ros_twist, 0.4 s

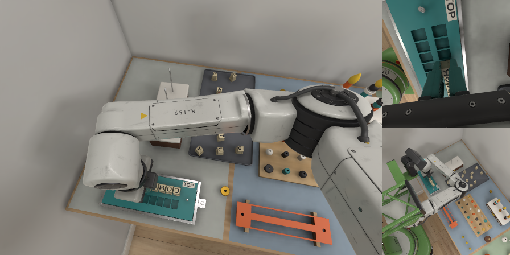R 550 341 851, 0 1 -100, 100 2 0, 15. Base. Head 11 64. Camera 503 207 1351, 43 8 -90, 19 -98 0

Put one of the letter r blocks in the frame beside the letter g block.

twist: {linear: {x: 0.000, y: 0.001, z: -0.010}, angular: {x: 0.00, y: 0.00, z: 0.00}}
gripper: {position: 0.008}
cmd_vel: {linear: {x: 0.000, y: 0.000}, angular: {z: 0.000}}
head: {pan: 0.00, tilt: 0.00}
